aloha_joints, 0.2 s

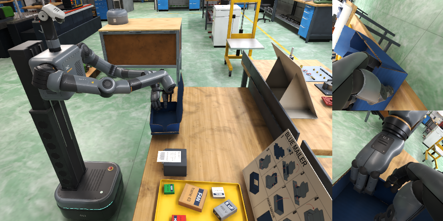R joints 72 -1 -38 33 78 -73 -61, 636 115 95, -4 -1 -100, -8 100 -1, 56, tips 17 10 124, 27 83 125, 6 83 124, -16 83 121. L joints 25 38 -27 98 67 -72 -69, 579 163 38, 31 6 -95, 9 99 10, 4, tips 17 -45 122, 25 -67 124, 6 -64 123, -14 -61 120. Torso joints 674. Base. Camera 763 -1159 843, -8 84 -53, 100 8 -4
[0.428, 0.667, -0.476, 1.714, 1.167, -1.254, -1.207, 0.04, 0.017, -0.045, 0.122, 0.025, -0.067, 0.124, 0.006, -0.064, 0.123, -0.014, -0.061, 0.120, 1.249, -0.009, -0.667, 0.583, 1.361, -1.277, -1.060, 0.58, 0.017, 0.010, 0.124, 0.027, 0.083, 0.125, 0.006, 0.083, 0.124, -0.016, 0.083, 0.121, 0.674, 0.000, 0.000, 0.000]

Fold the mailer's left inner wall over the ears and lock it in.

[0.428, 0.667, -0.477, 1.716, 1.165, -1.255, -1.206, 0.00, 0.024, -0.072, 0.107, 0.023, -0.048, 0.117, 0.006, -0.056, 0.120, -0.014, -0.059, 0.120, 1.239, -0.002, -0.669, 0.607, 1.355, -1.281, -1.047, 0.59, 0.017, 0.011, 0.124, 0.027, 0.083, 0.125, 0.006, 0.084, 0.125, -0.016, 0.083, 0.121, 0.674, 0.000, 0.000, 0.000]
